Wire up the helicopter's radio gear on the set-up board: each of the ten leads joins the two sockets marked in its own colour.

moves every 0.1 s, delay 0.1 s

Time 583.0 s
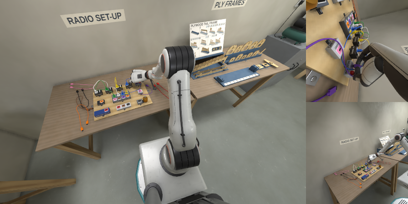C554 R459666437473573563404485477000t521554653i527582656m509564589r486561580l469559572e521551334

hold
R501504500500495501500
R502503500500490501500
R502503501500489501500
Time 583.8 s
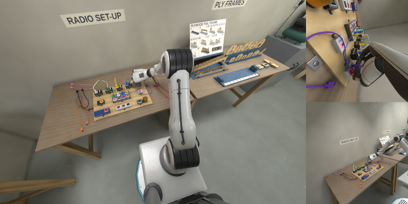C554 R459666437460572557412485456000t523553653i527582656m509564589r486561580l469559572e523557339

R501505500500492501500
R501506500500493501500
R501506499500494500500
R501506499500498500500
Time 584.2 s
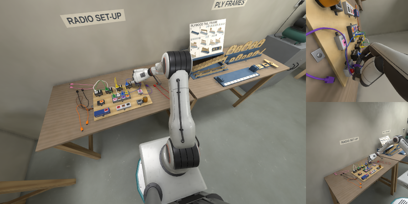C554 R458667437454571553416485448000t523553653i527582656m509564589r486561580l469559572e524559342

R501507499500503500500
R501507499500503500500
hold
hold
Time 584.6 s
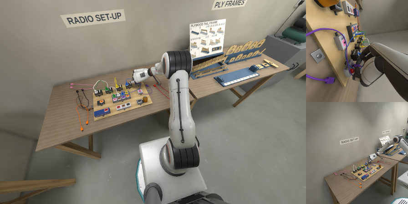C554 R458667437455571554415485450000t523554652i527582655m509564589r486561580l469559572e524559342

hold
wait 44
R501505498502503498500
R500504498504505495500
R500503498506505494500
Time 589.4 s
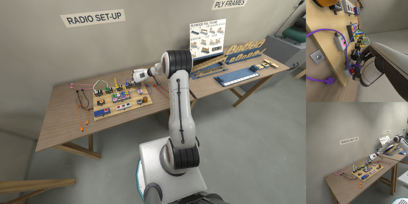C554 R459667437459571556413487452000t523554653i527582655m509564589r486561580l469559572e524558341

R500503498506504495500
R501504498505501499500
R502505498504498502500
R502506499500500503500
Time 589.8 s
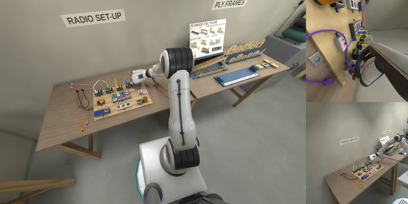C554 R459666436463568564411494454000t523553653i527582656m509564589r486561580l469559572e522554337

R502506500497503503500
R501507500496501500500
R501507500497498496500
R501508499500499497500
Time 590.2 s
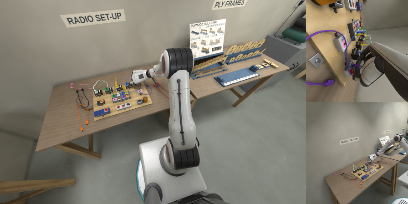C554 R459667437464571561411493456000t523554652i527582655m509564589r486561580l469559572e522554337

R501508499502501500500
R502509498502500501500
R502509499501498501500
hold
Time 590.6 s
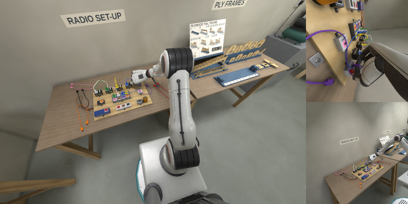C554 R459667437464569563410493456000t522554652i527582655m509564589r486561580l469559572e522554337

hold
hold
R501509499500498499500
R501509499500497498500
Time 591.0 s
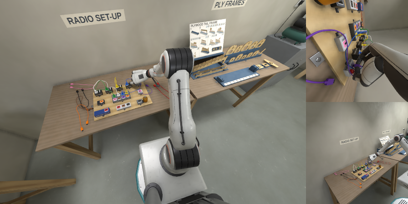C554 R459667437463569562411493455000t522554652i527582655m509564589r486561580l469559572e522554337

R501509499500500499500
R501510499501503501500
R501510499500501501500
R501510499499497499500
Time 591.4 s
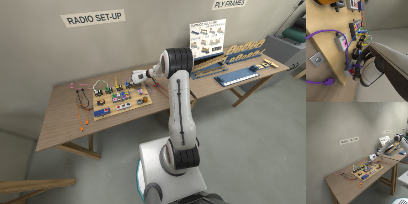C554 R459667437464569563410493456000t522554652i527582655m509564589r486561580l469559572e522554337

R501511499
R502511499501500500500
hold
hold
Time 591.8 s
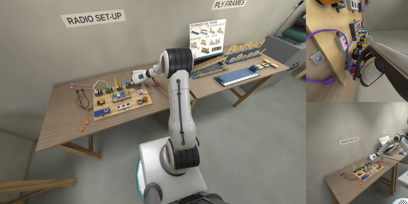C554 R459667437464569562411494455000t522554652i527582656m509564589r486561580l469559572e522554338

hold
Rt506518492i503480489m500500501r499499500l500500501
Rt504509497i501489495m500498507r500498506l501500504
Rt503498502i499500500m500497511r500495508l501497510
R501510499t503494503i499504501m499500509r500498507l501498506
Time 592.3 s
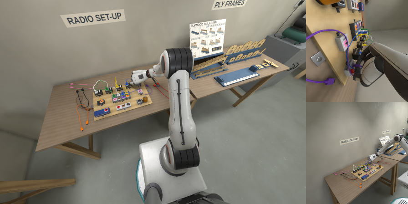C554 R459667437464569562411494455000t521554652i526583656m509562594r486559583l469559575e522554337

R501508499500500500500t504492503m500500503l500499503
R501507499t506492504i500502501m500500503r500500503l500500502
R501503499t507491504i500501500m500500503r500500503
R501497500t508491505i499500500r500500503l501500502
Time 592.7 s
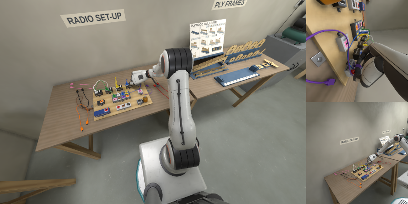C554 R459668437465570563411495455001t521552652i525587657m509561601r486557589l469557581e522554337

R501493499499504499500t507491504i500499499m500500503r500500503l501500502
R501489498499512494500t506492504i500499500m500500503r500500503
R500488496500519490500l500499502
R499489497500523487500t500499500r500500501
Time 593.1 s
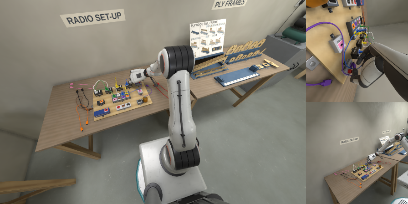C554 R459664436481573566405503470011t529542657i525587657m509562605r486557593l470556584e519548329

R500492498500519489500t497504498
R500495498500510495500t496505498l501500500
Rt497504498
hold
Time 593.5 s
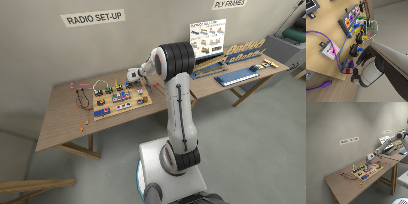C554 R460662436501574567401512488007t525546655i525587657m509562605r486557594l470556584e516544323

hold
R504500498t500504500i501495500
R508501496
Ri501494500
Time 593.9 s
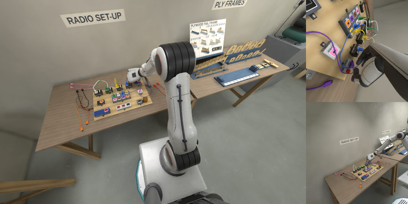C554 R461663435500574567401512488003t525549655i526584657m509562605r486557594l470556584e517544323

Rt500503500i500494500
R499500500t500503500i500494500
R498501500t500504500i501494500
R497500501t500504500
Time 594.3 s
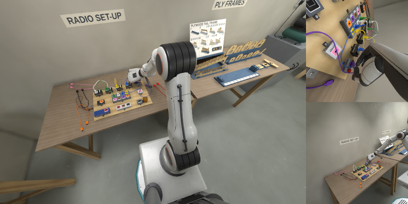C554 R461663435500574567401512487000t525553655i526576657m509562605r486557594l470556584e517544323

R497500501t500504500
R497500501t500504500
R498500501t500500499i500499499
R500499500t500502498i500496498m500500498r500500498l500500498
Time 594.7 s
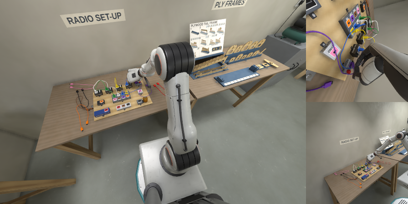C554 R460664436500574567401512487000t525556655i527575658m509562605r486557594l470556584e516544324

R502500498t501509495i502489494m500500496r500500496l500500497
R502503498t502518491i503482489m500500495r500500496l501500496
R501506499t503523487i504479485m500500495r500500496l501501496
R500507500i504479485m500500495r500500496l501501496
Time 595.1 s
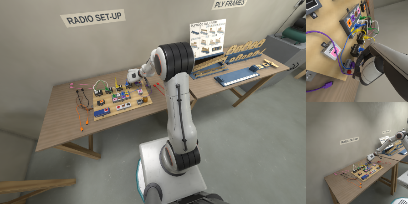C554 R460665436500574567401512487000t524558654i528572656m509562600r486557589l470556580e516545324

R500506500m500500496r500501496l501501497
R501503499m500500496r500501496l500501497
Rm500500496r500501496l500501497
R501496499m500500496r500501496l500501497
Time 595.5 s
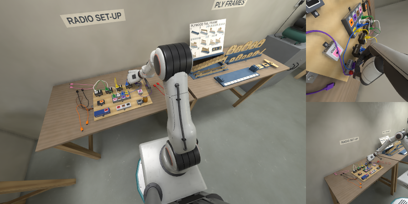C554 R460667436500574567401512487000t523558653i527572656m509562594r486558584l470558576e516546325

R501493499m500500496r499501496l500501497
R501493500t504519489i504483487m500501496r499501496l500501497
Rt503514492i503487491m500501496r500501496l500501497
Rt503509495i503491494m500501496r500501496l499501497
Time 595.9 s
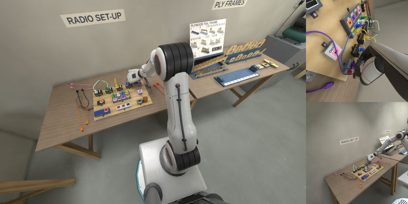C554 R460665436500574567401512487000t523558653i527572656m510563589r486559579l469559572e516545324

Rt502504497i502496497m500501496r500501497l499501497
Rt500499499i499501499m500501496r500501497
Rt500497500i497503500m500501500r500503500l500500501
R500498499t500498500m500500505r500501504l502499504
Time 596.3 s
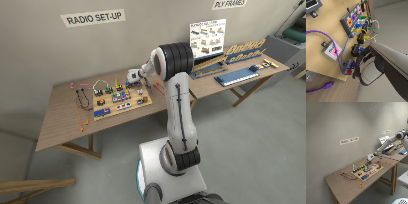C554 R460665436500574567401512487000t524557653i528574656m510564584r486560576l468560569e516545324

Rm500499508r500499507l502498506
Rt500503499i500497499m500498508r500498506l502498505
R501498499t501506498i501494497m500499503r499500502l501499502
R501497499i500495498m500501499r499501499l500500499
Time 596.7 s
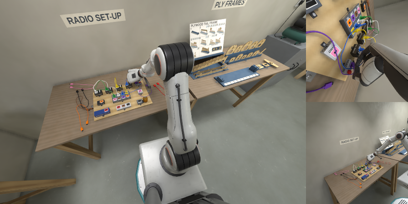C554 R460664436500574567401512487000t524557653i528574655m510562594r486560583l469558575e516545324

R501497499t500502500i500499500m500500496r500501496l500501497
Rt500499501i499501501m500500498r500500499l500501499
Rm500500502r500499502l501500502
Rm500500504r500499504l501499503
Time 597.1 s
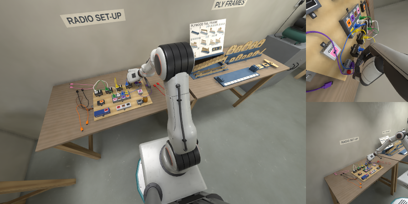C554 R460664436500574567401512487000t524556653i527575657m510563591r486560581l469559574e516544324

Rm500500504
R500496499t500497500i500503500m499499505r500499503l501499503
R500492499t500492501i499510500m499500503r500497505l501498504
R501487497t500489501i498514500m500497507r500497506l500499504
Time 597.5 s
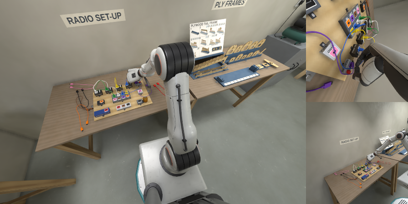C554 R460663436500574567402512487000t524553654i527579656m509562597r486558586l470557578e516544323

R502482496m500498506r500498505
R502476497m500499505l500500502
R501471499t500499500m500501503r500500503l500500502
R501470500m500501502r500501502l500500502
